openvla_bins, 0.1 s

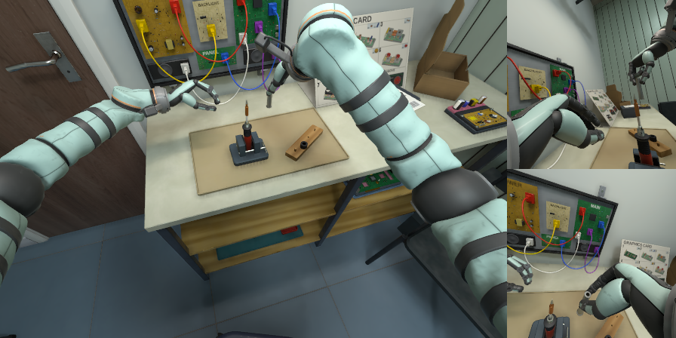R 41 -182 503, -44 42 79, 30 -76 58, 1, tips 13 30 104, 13 48 105, 6 37 55. L -106 -173 591, 83 39 40, -42 91 -2, 7, tips 13 -30 105, 18 -49 106, 4 -49 106. Camera 514, -2 -61 -79

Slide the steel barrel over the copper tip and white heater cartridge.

117 124 122 128 126 126 0 128 128 128 128 128 128 128 128 128 128 128 128 128 128 128 21 128 128 128 128 128 128 128 128 128
